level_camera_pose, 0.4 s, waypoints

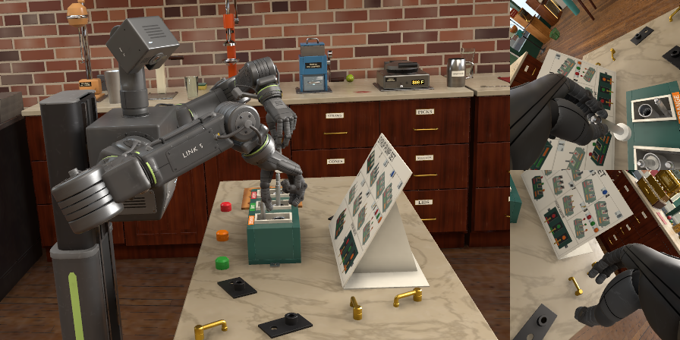R 33 395 1269, 0 100 0, 87 0 50, 41, tips 13 12 105, 20 66 106, 5 66 105, -8 34 55, -18 32 50. L 43 375 1708, 0 100 1, -51 -1 86, 4, tips 12 -30 104, 21 -46 105, 5 -47 105, -9 -36 47, -18 -35 43. Base. Camera 1448, -1 25 97, 100 5 0
R508599567500600500587500550041t500500500i500500500m500500500r500500500l500500500 L511594677500600501449499586004t500500500i500500500m500500500r500500500l500500500 B500500500

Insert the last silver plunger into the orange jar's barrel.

R508599567500600500587500550042t500499500l500500499 L509606661500600500452500588000t502491497i498506498m500504498
